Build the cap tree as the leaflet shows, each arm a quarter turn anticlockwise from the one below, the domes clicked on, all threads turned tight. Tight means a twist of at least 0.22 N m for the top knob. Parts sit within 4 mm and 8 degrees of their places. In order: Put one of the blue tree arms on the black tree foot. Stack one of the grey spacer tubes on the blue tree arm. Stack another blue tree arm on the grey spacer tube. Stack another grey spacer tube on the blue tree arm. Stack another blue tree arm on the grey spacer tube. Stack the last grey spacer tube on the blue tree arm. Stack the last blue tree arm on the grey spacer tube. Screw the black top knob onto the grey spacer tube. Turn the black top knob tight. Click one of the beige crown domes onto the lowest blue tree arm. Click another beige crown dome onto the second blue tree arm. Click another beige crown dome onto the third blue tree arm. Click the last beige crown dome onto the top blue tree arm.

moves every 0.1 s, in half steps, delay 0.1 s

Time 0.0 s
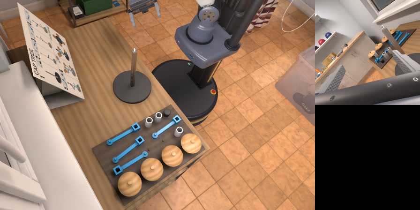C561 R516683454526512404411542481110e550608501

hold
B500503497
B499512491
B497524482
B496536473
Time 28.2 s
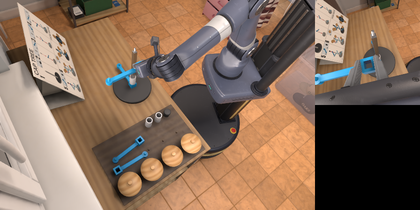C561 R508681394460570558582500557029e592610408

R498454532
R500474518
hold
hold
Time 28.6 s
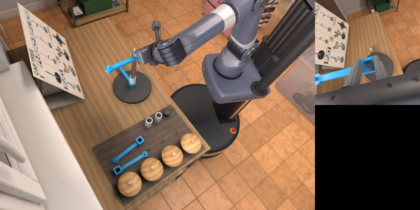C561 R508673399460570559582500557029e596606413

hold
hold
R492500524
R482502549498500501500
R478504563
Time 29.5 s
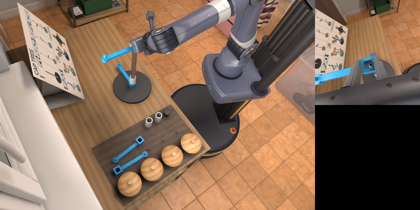C561 R503675413459571558582500557029e595605418

R499532503
R501536502
R503544501
R503562501
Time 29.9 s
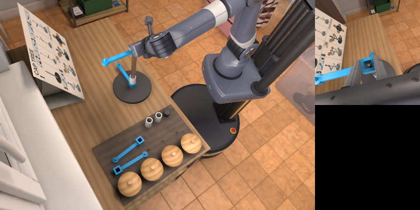C561 R502683414459570558582500557029e592607417

R501580502
R501590502
R501594502
R503596501
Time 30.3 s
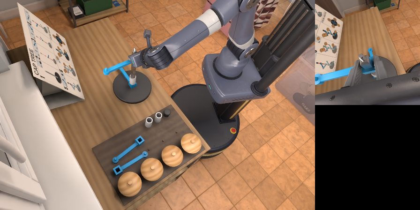C561 R502699414459570558582500557029e587610414

R503590501
R503578501
R501560502
R501544502
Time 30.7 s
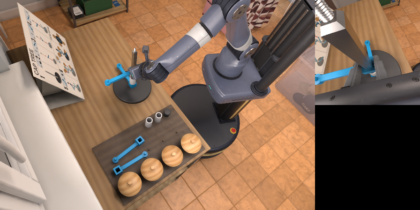C561 R502718413459570558582500557029e578617409

R501530502
R503516501
hold
R501498502
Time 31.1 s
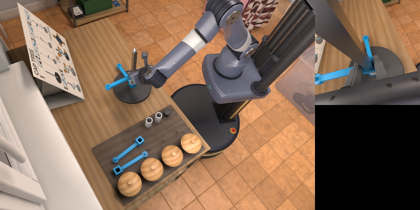C561 R502726413459570558582500557029e575621407

hold
R501498502500500500516
hold
hold
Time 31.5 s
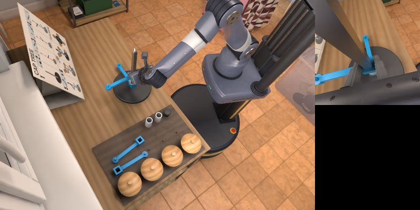C561 R502726413460570558582500557035e575621407

hold
R503496501
R511480490
R520464474
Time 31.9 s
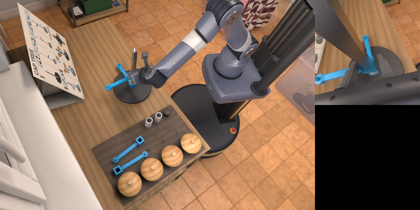C561 R503725413460570558582500557045e575621407

R531464460500490500500
R541478448500478500497
R546496445500470500500
R545508443500466500500
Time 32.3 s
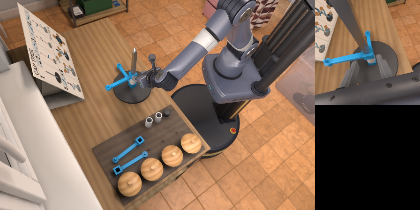C561 R510719403453570554575500566042e583616405

R545514443497466499500
R548514440497464499500
R549514441500464500500
R549516441500464500500
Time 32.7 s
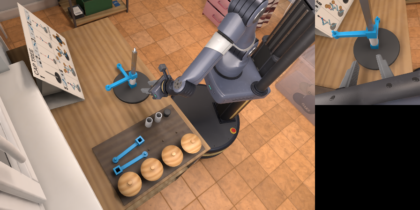C561 R520722390441571539555500583042e590613402

R548516440499464498500
R548514440499464498500
R549516441500462500500
R547516442498464501500
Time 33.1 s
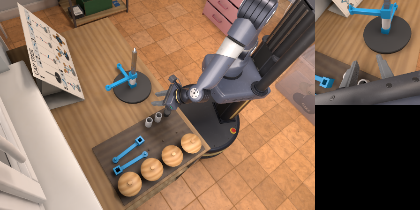C561 R531726376433571522531500595042e597612398

R543514449499470498500
R535510459499476498500
R519504479500486500500
hold
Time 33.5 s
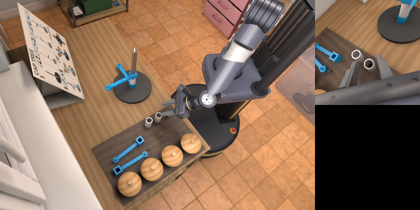C561 R539729366430571507510500599042e601612395

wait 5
R499500503
hold
hold
hold
R492522502
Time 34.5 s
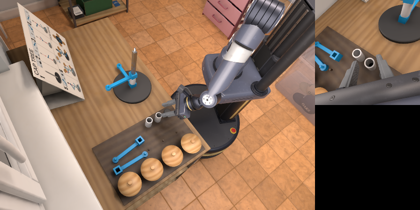C561 R539729366430571507510500600042e602612394

R485546501497498499500
R482556500
R485552501
R489544501
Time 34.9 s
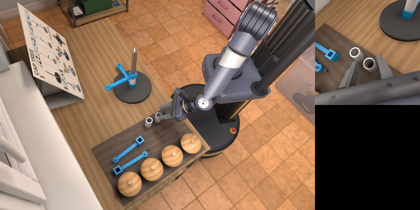C561 R536737366430571506509500600042e596618389

R492536502
R495522503
R499508503
hold
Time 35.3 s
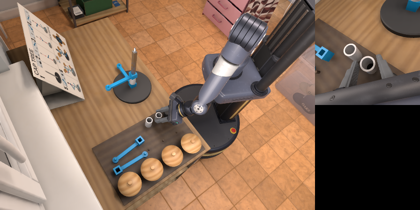C561 R534745366430571506509500600042e592624384

hold
R501498502500500500477
hold
hold
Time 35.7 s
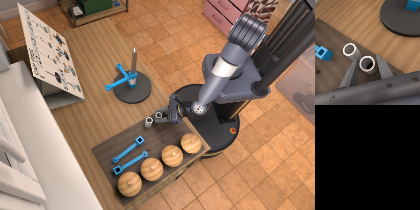C561 R535745366430571506509500600036e592624384

hold
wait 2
R501496502
R501476502
R501452502
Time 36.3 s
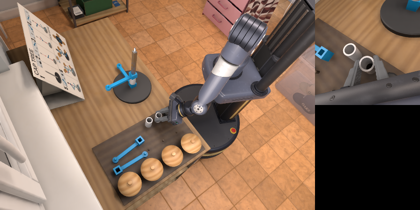C561 R535745366430571506509500600029e592624384

R500430504500502500500
R497416508500504500500
R488410520500506500500
R476410532500506500500
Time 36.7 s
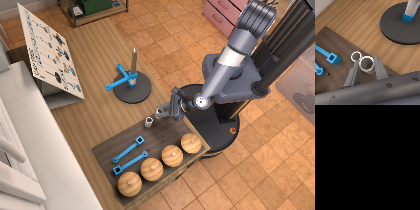C561 R534729367430571507510501599029e600611397

R470412542500506500500
R467414546
R465416547500504500500
R465418547500506500500
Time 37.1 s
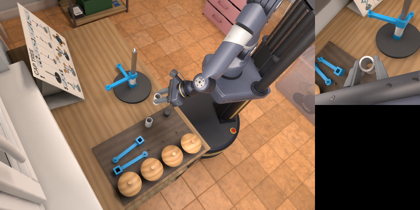C561 R527710375430571509514501599029e606603413

R467418546501506502500
R467416546501506502500
R467416546500506500500
R467418546500506500500
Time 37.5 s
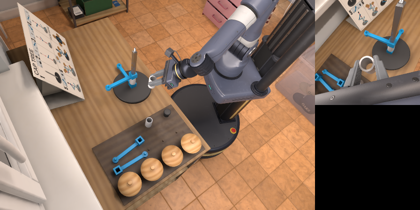C561 R521694384430571512518501598029e611600421

R467420546500506500500
R470424542
R476440532500504500500
R483458524
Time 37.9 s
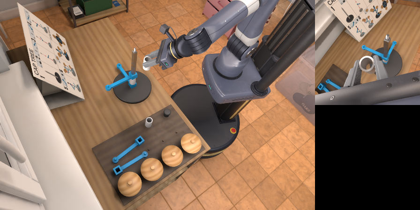C561 R513675395431571514521501598029e617597430

R489476514
hold
hold
hold
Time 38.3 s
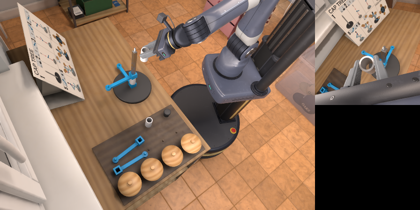C561 R511671397431571515522501597029e617597431

hold
hold
R503502501
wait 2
R500498500
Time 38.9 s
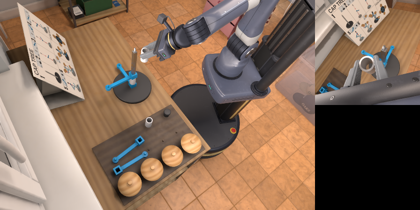C561 R511671397431571515522501597029e617597431

hold
R498500505
R489500522
R476500541
R466498556501500502500
R464500561
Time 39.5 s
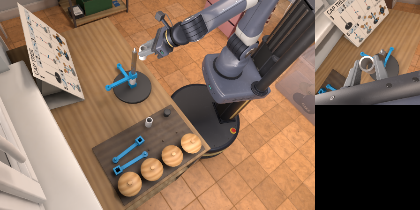C561 R508671402431571515522501597029e616597432

R470506551
R477512539
R489518522
R497526508
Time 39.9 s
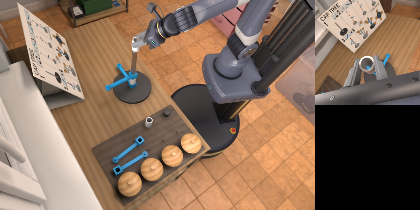C561 R502673411431571516522500597029e614598432

R501530502
R502532499
R503544501502502499500
R501560502
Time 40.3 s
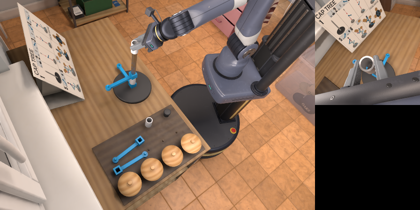C561 R502680412431570516523500597029e610599430

R501578502500500500500
R501588502
R501590502
R501588502
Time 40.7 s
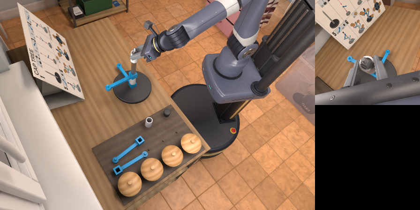C561 R501695412431570516523500597029e603601427

R503574501
R501558502
R501542502
R501530502
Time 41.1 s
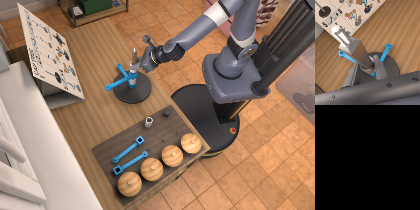C561 R501713412431571516523500597029e590606422

R501514502
hold
hold
hold
hold
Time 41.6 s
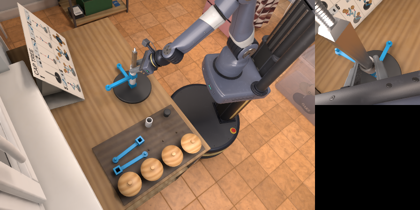C561 R501716412431571516523500597029e589607422

hold
R501498502501500502500
hold
hold
R503498501500500500517
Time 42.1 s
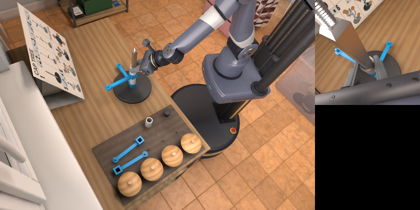C561 R501716412431570517523499597029e589607422

hold
hold
R501500502
R503496501
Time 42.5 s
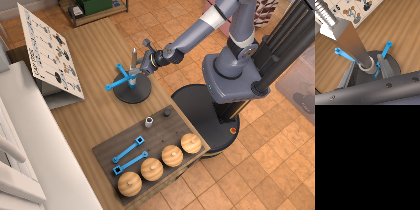C561 R502716412431570517523499597046e589607421

R517478498
R535462489
R553468468499494498500
R566484448498486496480
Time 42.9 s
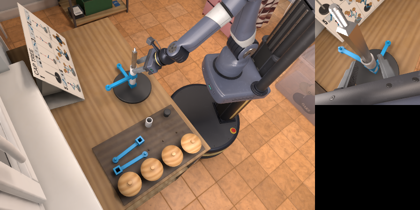C561 R507711410431570516522500597046e594604423

R573502431498480496500
R575516422500478496500
R571524414500476496500
R564526409499476494500
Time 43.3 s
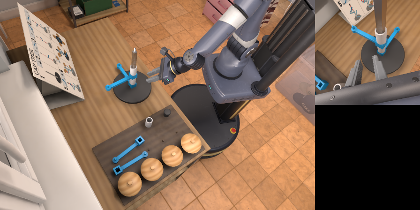C561 R522712395431572506508499600026e603602421

R548526401499474494500
R530528395499474494500
R510530392499474494500
R491528390499474494500
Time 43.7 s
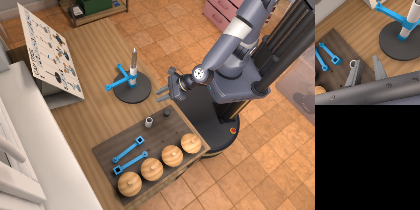C561 R531719370435575492487499599026e602605409

R474526392499474494500
R463526396500474496500
R457526398500476496500
R455526399500476496500
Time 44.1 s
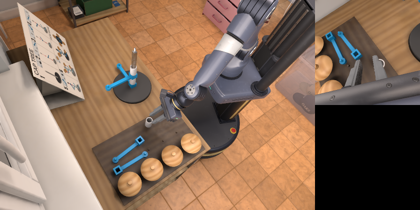C561 R526724349439577482471499596026e597611401

R454524397500476496500
R454522400500476496500
R456522401500476496500
R457522407500478496500
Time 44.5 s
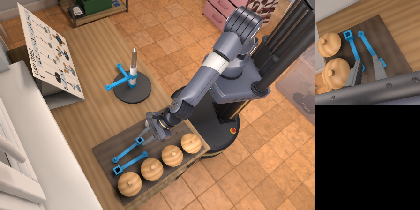C561 R516729327446580473454500589026e588622390

R466518425501482497500
R475512446499486498500
R488504472
hold
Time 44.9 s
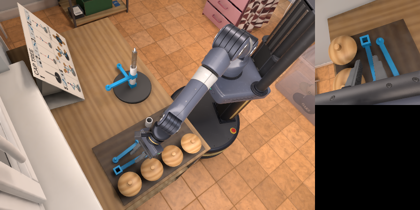C561 R509733312452581467444500583026e582633382

hold
hold
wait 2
R491522500
R483548497
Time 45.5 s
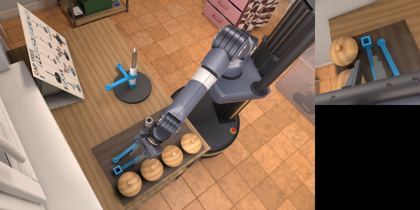C561 R509733312451581467444501583026e581635381

R482560496501500502500
R485554497
R489546497
R493536499
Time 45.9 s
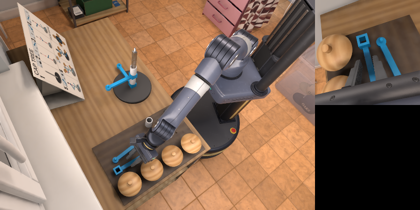C561 R506745311451581467444500583026e577642378

R498520501
R501508502500500500480
hold
hold
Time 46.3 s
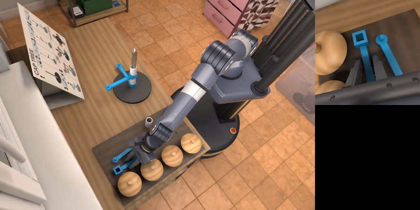C561 R505750310451581467444500583023e576647376

hold
R501492502
R499472503
R500450509500504500500
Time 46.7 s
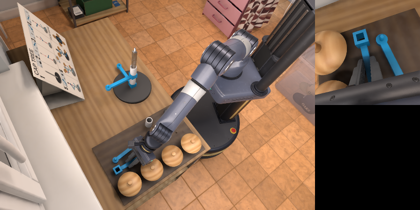C561 R505750310451581467444500583015e576647376

R499436534500516500500
R498432557500530500500
R496430576500540500500
R494430586500544500500
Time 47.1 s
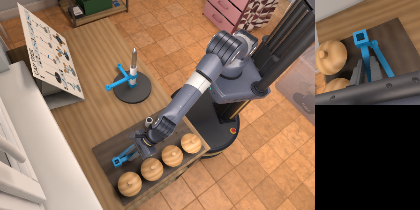C561 R504738316448581473454500589015e579637381

R495432588501544502500
R495432588503546501500
R497432587502546499500
R498430589500546500500
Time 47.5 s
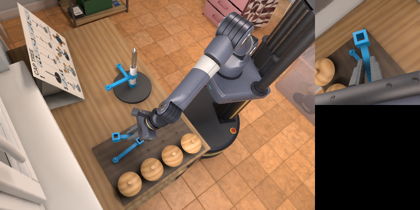C561 R503722337441581494489500599015e585623391

R498432589500546500500
R500432588502546499500
R500432588502546499500
R500432588503546501500
